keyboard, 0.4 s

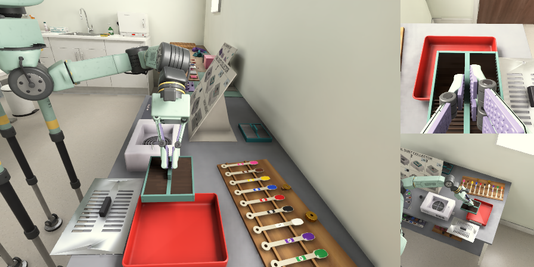R -53 272 347, 4 74 -67, -100 -1 -7, 7. Base. Camera 415, 3 50 87, 100 -5 0

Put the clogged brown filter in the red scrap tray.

> d19 f30 s61 x7
